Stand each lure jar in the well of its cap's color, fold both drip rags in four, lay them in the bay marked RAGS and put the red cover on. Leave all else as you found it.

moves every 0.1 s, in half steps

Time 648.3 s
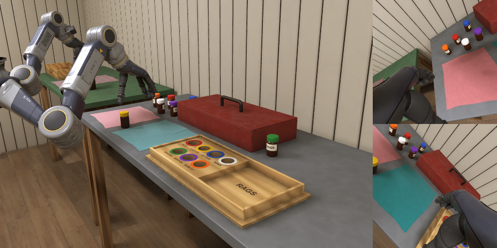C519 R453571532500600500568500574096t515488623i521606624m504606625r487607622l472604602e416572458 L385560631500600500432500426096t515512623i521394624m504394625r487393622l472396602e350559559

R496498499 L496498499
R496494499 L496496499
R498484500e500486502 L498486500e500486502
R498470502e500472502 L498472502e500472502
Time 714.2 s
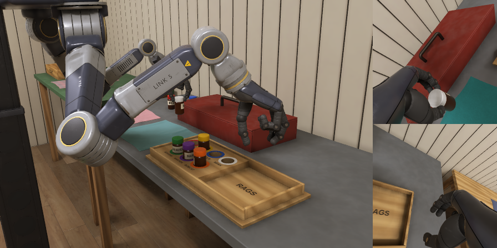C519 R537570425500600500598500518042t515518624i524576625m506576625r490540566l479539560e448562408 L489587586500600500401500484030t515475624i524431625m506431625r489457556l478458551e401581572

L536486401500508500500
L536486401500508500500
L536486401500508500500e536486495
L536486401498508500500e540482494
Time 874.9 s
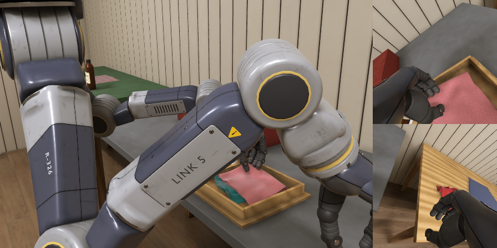C519 R547570334500600500599500516026t515526624i521567625m504568626r488568621l472570609e467572333 L540606463505600493416500446024t515472624i521434625m504434625r487434622l472432609e440569472

L487540502
L496532501
R498498500 L498518502
L496506501
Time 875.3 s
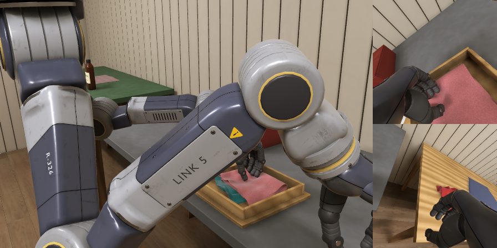C519 R547570334500600500599500516026t515526624i521567625m504568626r488568621l472570609e467572333 L539612463505600493416500446024t515472624i521434625m504434625r487434622l472432609e438570472

hold
hold
hold
hold
L498486500
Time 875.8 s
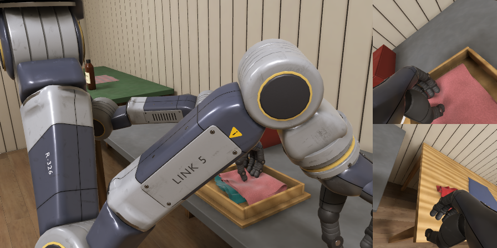C519 R547570334500600500599500516026t515526624i521567625m504568626r488568621l472570609e467572333 L539612463504600493416500446024t515472624i521434625m504434625r487434622l472432609e438571472

L498468500
L498442502
L498422502e520480510
L498408500e526474511
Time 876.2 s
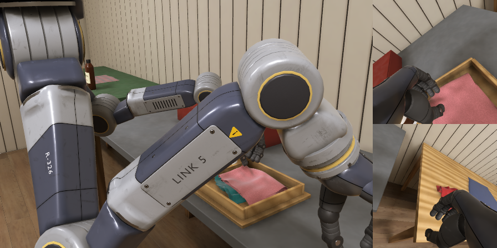C519 R547570334500600500599500516026t515526624i521567625m504568626r488568621l472570609e467572333 L539598464505600493416500446024t515472624i521434625m504434625r487434622l472432609e440568473

L498404502
L498408500
L498416500
L496436499
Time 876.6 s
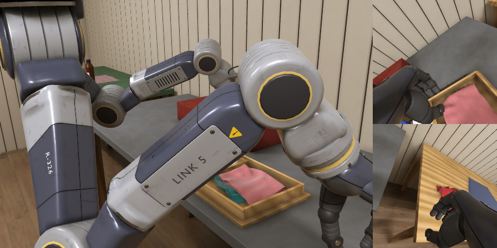C519 R547570334500600500599500516026t515526624i521567625m504568626r488568621l472570609e466572333 L539579463505600493416500446024t515472624i521434625m504434625r487434622l472432609e446563474

L496460499
L498482502
L498494502
hold
hold
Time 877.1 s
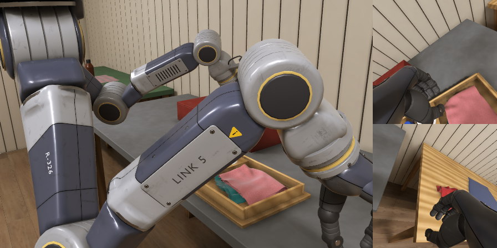C519 R547570334500600500599500516026t515526624i521567625m504568626r488568621l472570609e466572333 L539575463504600493416500446024t515472624i521434625m504434625r487434622l472432609e447561474

B502503500
B507513501
B514526501
B520538502
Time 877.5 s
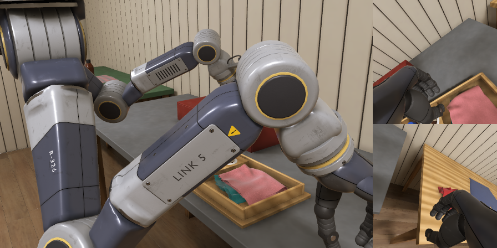C519 R547571339500600501599500516026t515526624i521567625m504568626r488568621l472570609e466572340 L539575468504600494416501446024t515472624i521434625m504434625r487434622l472432609e447561481

B524546503
B526549503
B526548502
B523543502
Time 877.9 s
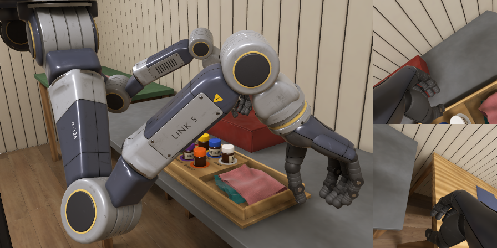C519 R545570367500600500599500517026t515526624i521567625m504568626r488568621l472570609e465572364 L536576496505600493416500445024t515472624i521434625m504434625r487434622l472432609e444561505

B518534502
B511521501
B504509500
hold
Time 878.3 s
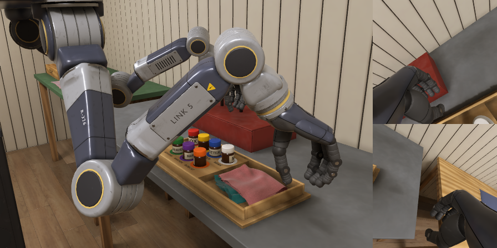C519 R544570379500600500598500517026t515526624i521567625m504568626r488568621l472570609e464572376 L535575508505600493416500445024t515472624i521434625m504434625r487434622l472432609e443561516

hold
hold
hold
hold
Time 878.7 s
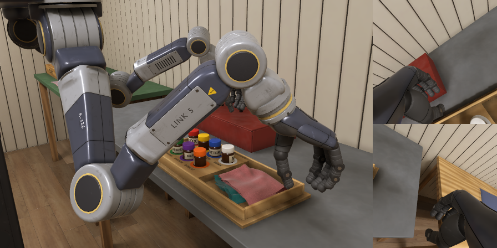C519 R545571377500600501599500517026t515526624i521567625m504568626r488568621l472570609e464572376 L535575506505600493416500445024t515472624i521434625m504434625r487434622l472432609e443560516

hold
hold
hold
hold
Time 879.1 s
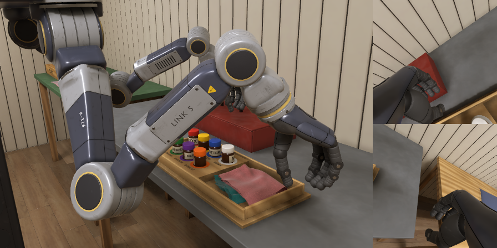C519 R544570378500600500598500517026t515526624i521567625m504568626r488568621l472570609e464572376 L535575507505600493416500445024t515472624i521434625m504434625r487434622l472432609e443561516

Li500499500
Lt514496500i501489502m500495502r500499500
Lt539476492i503460497m499472505r499488502l499496500
Lt549457477i504442487m499440496r497458499l495484499
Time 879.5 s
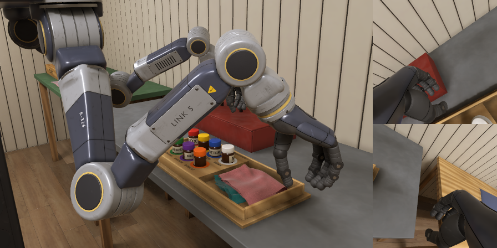C519 R544570378500600500598500517026t515526624i521567625m504568626r488568621l472570609e464572376 L535575507505600493416500445029t531467624i522421627m504426628r487431622l472431609e443561516

Lt537443462i505438472m500428481r496441490l490460489
Lt504442455i503464479m501442472r496437474l489454480
Lt493464470i501483487m501469478l493464478
Lt488484488i500494494m501492493r500486489l499488491
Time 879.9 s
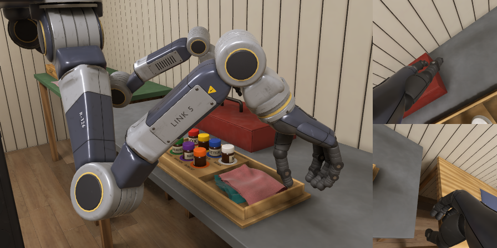C519 R544570378500600500598500517026t515526624i521567625m504568626r488568621l472570609e464572376 L535575507505600493416500445031t564402577i526362602m504350606r482361603l461384592e443561516

Lt493496499i500505503m500504504r500499499l500497497
Lt499500501i498528512m500523514r501512509l501504503
Lt503504503i497549509m500546514r502533513l502517509
Lt502504503i497547499m500555503r503551507l505536508
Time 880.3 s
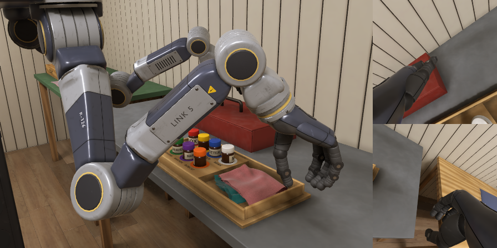C519 R544570378500600500598500517026t515526624i521567625m504568626r488568621l472570609e464572376 L535575507505600493416500445004t559399577i524388613m504373618r484372610l462386594e443561516

Lt504504502i499532492m500543493r503548496l506542499
Lt504503500r502528493l504530494
Lt504502501
Lr500504498l501505497
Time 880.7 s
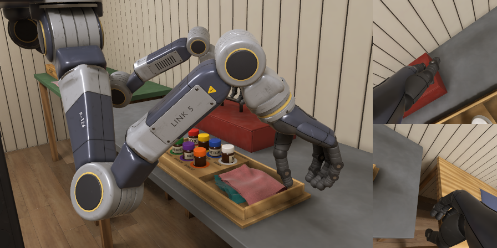C519 R544570378500600500598500517026t515526624i521567625m504568626r488568621l472570609e464572376 L535575507505600493416500445000t564403579i523419605m504415611r487419608l468429593e443561516

L497498504i499511494m500513493r501514492l502512492
L499500514500500498500i499513493m500515492r501515491l502512492
L502502531503502495500i499512492m501514492r501513492l501510493
L507504558504502491500i500511491m501512490r500511490l501509492
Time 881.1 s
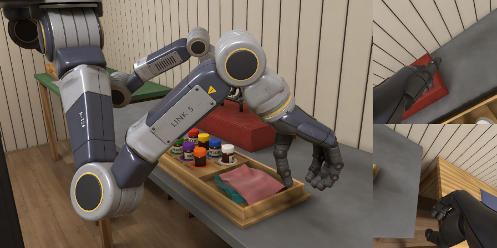C519 R544570378500600500598500517026t515526624i521567625m504568626r488568621l472570609e464572376 L536576510506600494416502446000t565404580i522432598m505429604r488434599l470441585e442561518

L512506582505504487500i500502498m500503498r500502498l500502498
L514508593507504485500t499500500i500502498m500503498r500502498l500502498
L513508597507504483500i500502498m500503497r500502498l500501498
L513508598507504483500t499500500i500503497m500503497r500503497l500502498
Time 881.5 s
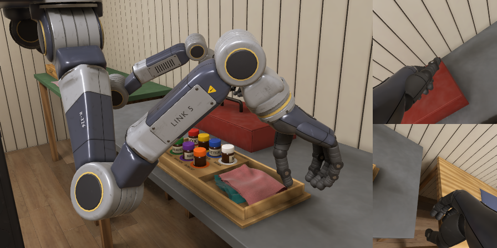C519 R544570378500600500598500517026t515526624i521567625m504568626r488568621l472570609e464572376 L540577530517599499415514449000t564404580i522436594m505435599r488439594l470445581e437564525

L515508599507504483500t498499500i500503497m500503497r500503497l500502498
L515508597507504483500t501501500i500501499m500500499
L513508597507504485500
L513508597507504483500
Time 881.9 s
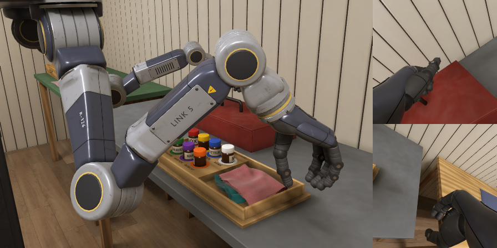C519 R544570378500600500598500517026t515526624i521567625m504568626r488568621l472570609e464572376 L544580552528596503416526453000t564404580i522439591m505437596r488442591l470447579e434565531

L515508599507504483500
L515508599507504483500
L515508597507504483500
L513510588507504483500
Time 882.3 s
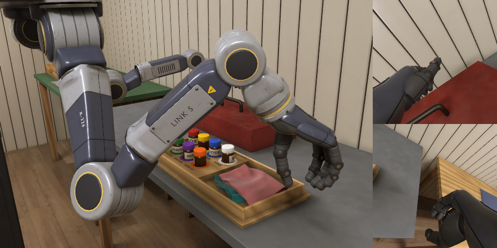C519 R544570378500600500598500517026t515526624i521567625m504568626r488568621l472570609e464572376 L548582574539592507418539457000t565405580i522439591m505437596r488442591l470447579e433561538

L511514576507502485500
L506520550504500491500
L500524522
L497516505
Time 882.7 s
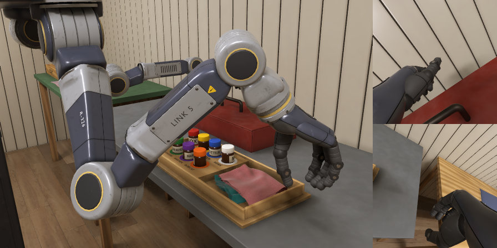C519 R544570378500600500598500517026t515526624i521567625m504568626r488568621l472570609e464572376 L551586586546588510421545459000t565405580i522439591m505437596r488442591l470447579e434558541

hold
hold
hold
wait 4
L496516499
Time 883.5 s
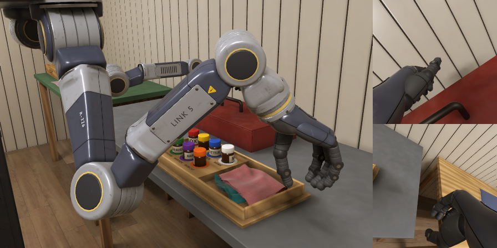C519 R544570378500600500598500517026t515526624i521567625m504568626r488568621l472570609e464572376 L551587586546588510421545459000t565405580i522439591m505437596r488442591l470447579e434558541

L496536499500502500500
L496550499
L498554500
L496554499500500498500
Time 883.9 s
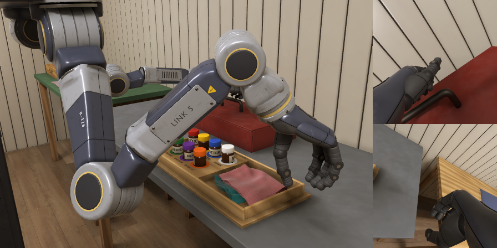C519 R544570378500600500598500517026t515526624i521567625m504568626r488568621l472570609e464572376 L551597586546589509420545460000t565405580i522439591m505437596r488442591l470447579e435558541

L493544496
L482526490
L473508484
L469506483e466534495
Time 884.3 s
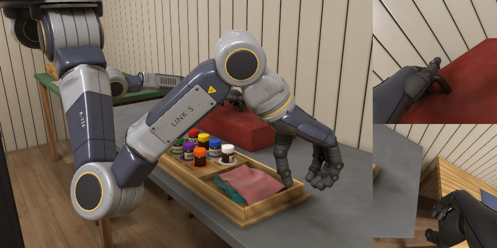C519 R544570377500600500598500517026t515526624i521567625m504568626r488568621l472570609e464572376 L548603584547588510421546460000t565404579i522439591m505437596r488442591l470447579e432561539

L472504486t500500501
L483500493
hold
L494502499
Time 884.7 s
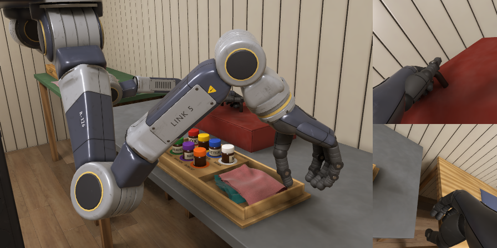C519 R545570378500600500598500517026t515526624i521567625m504568626r488568621l472570609e464572376 L545603582546588510421546460000t565404580i522439591m505437596r488442591l470447579e428565539

Li500505492m500507491r500505491
Li500506490m500507489r500506489
Li500506490m500507489r500506489
Li500506489m500507488r500506489
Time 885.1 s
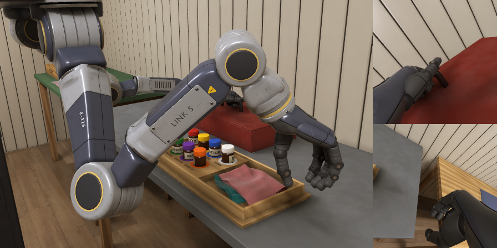C519 R544570378500600500598500517026t515526624i521567625m504568626r488568621l472570609e464572376 L545603582546588510420546461000t565404580i522445582m505444586r488448581l470447579e428565539

Li500500499m500500499r500500499l500501499
Lt499500500i500500499m499500500r500500499
Li501500500m499500500r500499500
L496502499t498499500i500500499m500500499r500500499l500501499
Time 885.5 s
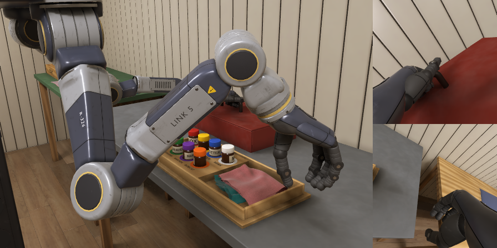C519 R544570378500600500598500517026t515526624i521567625m504568626r488568621l472570609e464572376 L545603582546588510421546460000t564404580i523446578m505446582r488449577l470447578e428565539

Lt497498499
L498504502t496498499m501500500
Lt498499499m500501499r500500499
L498502502t497499500i500501499
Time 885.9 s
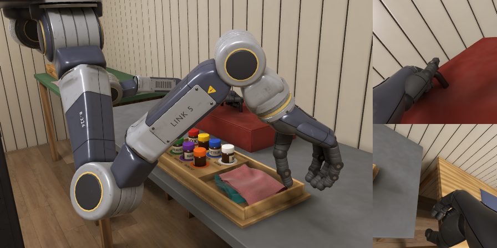C519 R544570378500600500598500517026t515526624i521567625m504568626r488568621l472570609e464572376 L545603582546588510421546460000t561402579i522445578m505446581r488449576l470448578e428565539

hold
Lt498499500
Lt501501500
Lt504502501
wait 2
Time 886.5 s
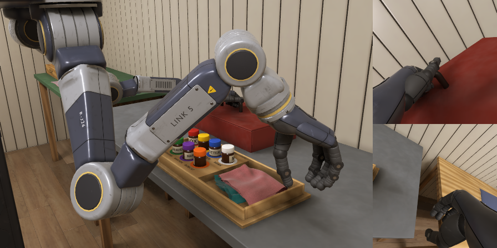C519 R544570378500600500598500517026t515526624i521567625m504568626r488568621l472570609e464572376 L545603582546588510421546460000t564404580i522446577m505447580r488449575l470448578e428564539

L496498499
L496494499
L498486500500500500500t499500500
L498476500t498499499
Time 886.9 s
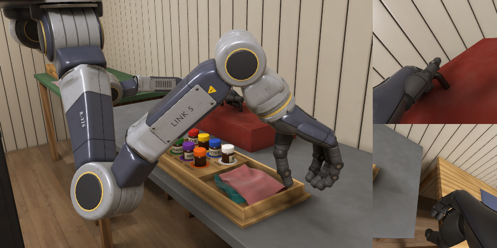C519 R545570378500600500598500517026t515526624i521567625m504568626r488568621l472570609e464572376 L545602582546588510420545460000t564404580i522447578m505447580r488449575l470448578e428565539

L498460500502500500500t497499499
L498442500t497498499
L496432491t497499500
L491428482504500501500
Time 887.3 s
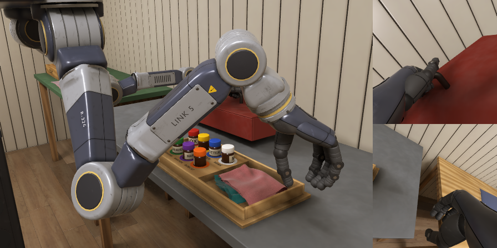C519 R545570378500600500598500517026t515526624i521567625m504568626r488568621l472570609e464572376 L545592581545588510420546461000t560402579i522447578m505447580r488450576l470448578e428565538

L489426473t498499500
L489428463504500503500
L486440446
L483452431
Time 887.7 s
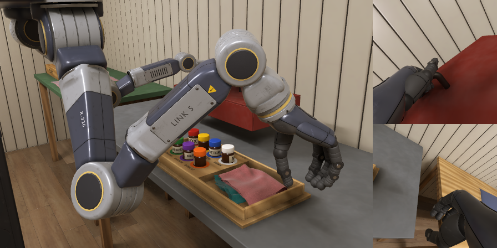C519 R545570378500600500598500517026t515526624i521567625m504568626r488568621l472570609e464572376 L543579571544589512420545461000t559402579i522447578m505447580r488450576l470448578e427568535

L479464420502500500500
L479470412
L477480403
L474488395
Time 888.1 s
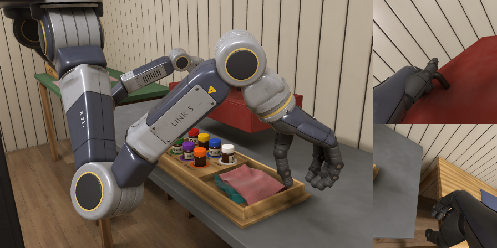C519 R545570378500600500598500517026t515526624i521567625m504568626r488568621l472570609e464572376 L538574551545589512420546461000t559401579i522447578m505447580r488450576l470448578e424573528

L473494392
L473494392
L475494393
L475494393
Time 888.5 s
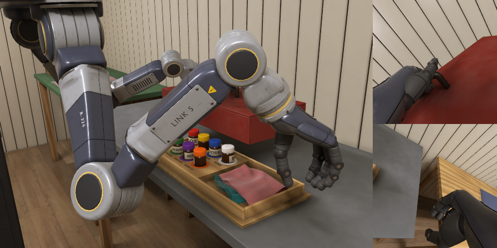C519 R545570378500600500598500517026t515526624i521567625m504568626r488568621l472570609e464572376 L533574527545589512420546461000t559401579i522447578m505447580r488450576l470448578e420578519

L473496392502500502500
L473496392
L474496395
L476498399
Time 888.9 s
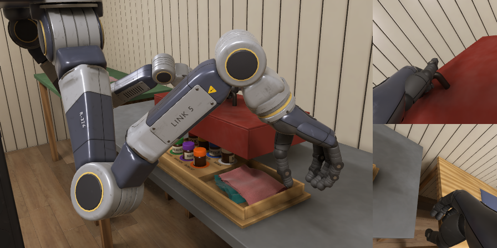C519 R545570378500600500598500517026t515526624i521567625m504568626r488568621l472570609e464572376 L528574504544589513420546461000t559401579i522447578m505447580r488450576l470448578e419580512

L476504407
L476508416
L480512427
L483516435
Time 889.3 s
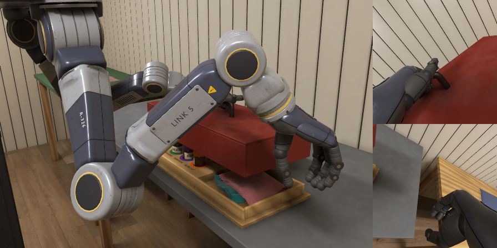C519 R545570378500600500598500517026t515526624i521567625m504568626r488568621l472570609e464572376 L524578486544589513420545461000t559401579i522447577m505447580r488450576l470448578e420580507

L486522450500500500500
L489526465
L490524478
L493522484502500502500
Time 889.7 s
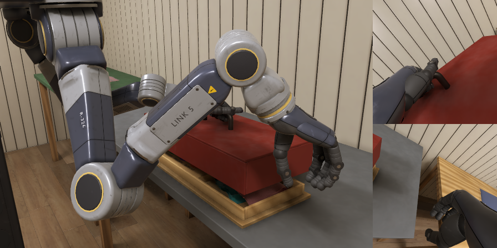C519 R545570378500600500598500517026t515526624i521567625m504568626r488568621l472570609e464572376 L523584478544589513420545461000t559401579i522447577m505447580r488450576l470448578e419580505

L494516491
L495512497
L496506499
L498502502
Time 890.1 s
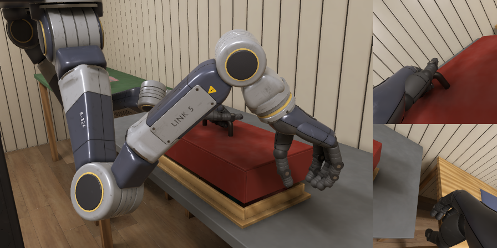C519 R545570378500600500598500517026t515526624i521567625m504568626r488568621l472570609e464572376 L523588477544589513420545461000t559401579i522447578m505447580r488450576l470448578e418581504

L496498501
hold
hold
hold
